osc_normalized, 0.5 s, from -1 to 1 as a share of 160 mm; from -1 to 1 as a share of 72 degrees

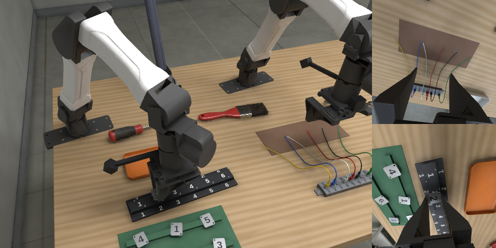R 401 -177 43, 2 3 -100, -100 5 -2, 30. L 399 294 109, 0 -2 -100, 7 100 -2, 75. Camera 830 -308 657, -67 32 -67, 43 90 0

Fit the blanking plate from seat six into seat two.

[-0.003, 0.001, -0.027, 0.000, 0.001, -0.006, 0.27, 0.000, 0.000, 0.000, 0.000, 0.000, 0.000, -1.00]
